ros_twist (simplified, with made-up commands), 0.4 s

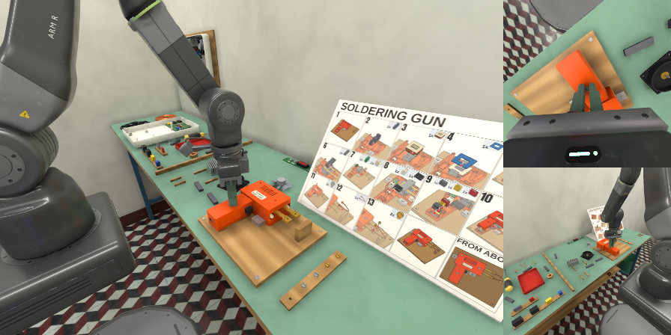R 411 -131 71, 0 0 -100, 48 88 0, 8. Base. Camera 179 -540 402, 52 72 -47, 79 -61 -5

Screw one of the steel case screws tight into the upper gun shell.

twist: {linear: {x: 0.001, y: 0.001, z: 0.001}, angular: {x: 0.00, y: 0.00, z: -1.82}}
gripper: {position: 0.000}
cmd_vel: {linear: {x: 0.000, y: 0.000}, angular: {z: 0.000}}
